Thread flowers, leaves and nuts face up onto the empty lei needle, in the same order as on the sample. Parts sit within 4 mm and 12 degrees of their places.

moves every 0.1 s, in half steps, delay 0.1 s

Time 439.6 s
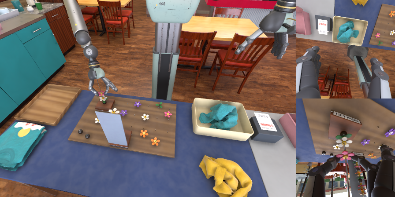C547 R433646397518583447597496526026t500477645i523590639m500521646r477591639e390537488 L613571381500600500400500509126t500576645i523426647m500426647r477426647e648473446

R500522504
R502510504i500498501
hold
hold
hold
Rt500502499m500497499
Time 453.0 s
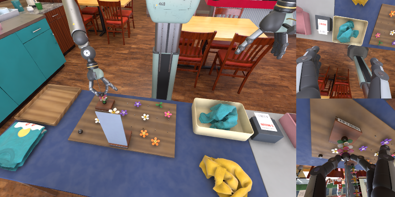C547 R432647399521587456593497537022t500480645i523590640m500520647r477590639e391536485 L613571381500600500400500509126t500576645i523426647m500426647r477426647e648473446

R501496502t500498500m500502500
R499484507t500495500m500505500
R500472515500502500500t500491500i500507495m500508500r500507495
R509470529500506500500t500491500i500509493m500508500r500509493
R524472533500512500500i500507495m500505500r500507495
R559482515503522501500i500504497r500504496
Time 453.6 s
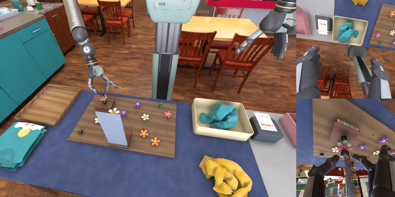C547 R432642402520587455593497535036t500473645i523593637m500527647r477593637e390535491 L613571381500600500400500509126t500576645i523426647m500426647r477426647e648473446

R593492488503530501500i500504497r500504497
R602506464502526499500i500504496r500506495e517512384
R597514447500520500500i500504496r500506495e533516366
R585522437500514500500i500504496e542516366
R579528433500508500500i500507494r500502498
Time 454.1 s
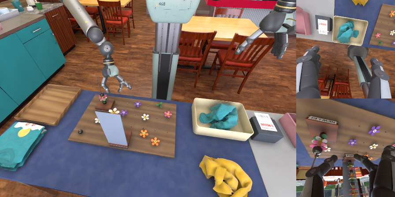C547 R454642397509588454599497514042t500469645i523597634m500529647r477601631e394538470 L613571381500600500400500509126t500576645i523426647m500426647r477426647e648473445

R572530432500504500500i500508493
R571532430i500506494r500502498
R570534426500502500500i500502498
R567534425r500503497
R566534428e578530429
